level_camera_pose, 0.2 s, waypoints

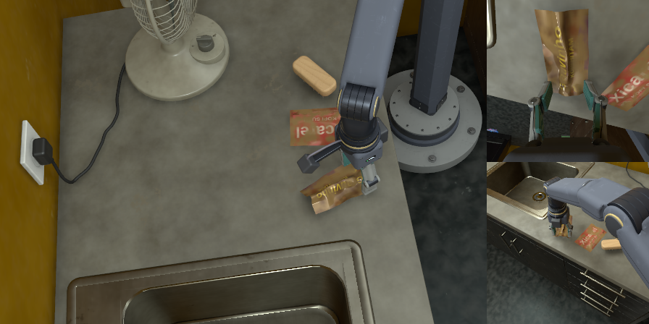R 38 1157 581, 0 100 0, -47 0 88, 54. Camera 1171, -12 88 47, 99 14 0
R510789395500600500453500588054

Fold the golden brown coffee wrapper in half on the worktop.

R510790396500600500453500588044
